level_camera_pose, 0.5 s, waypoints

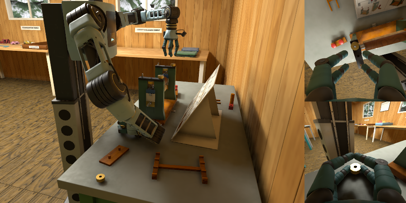R -137 451 905, -68 13 72, 72 0 69, 0, tips 19 -9 127, 19 4 126, -19 18 131, -19 -18 131. L 108 182 1267, 0 100 0, -55 0 -84, 32, tips 19 24 131, 19 -24 131, -19 -23 131, -19 24 131. Base. Camera 481, 0 36 93, 100 -1 0
R466613476432513572572500569000t500500500i500500500m500500500r500500500 L527546567500600500445500416032t500500500i500500500m500500500r500500500 B500500500

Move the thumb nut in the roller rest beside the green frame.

Rm500483494r500516494 L527546567500600500445500416033t500501500
